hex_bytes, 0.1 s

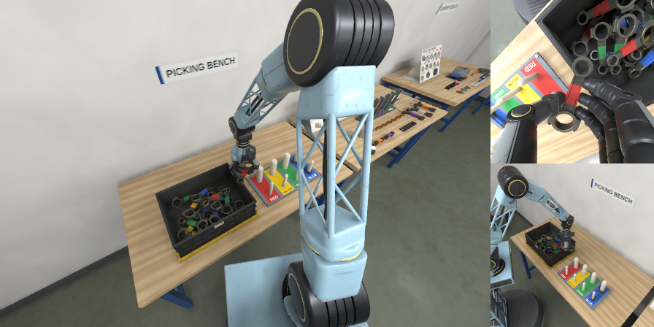R -3 697 593, 4 100 -2, -99 4 15, 19, tips 0 -23 175, 30 25 177, 0 19 178, -30 15 178. Base. Camera 1669, 0 73 68, 100 0 0

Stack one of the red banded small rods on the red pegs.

7DA74D81D80680A614F83800800800800800800800800800800800800800800800
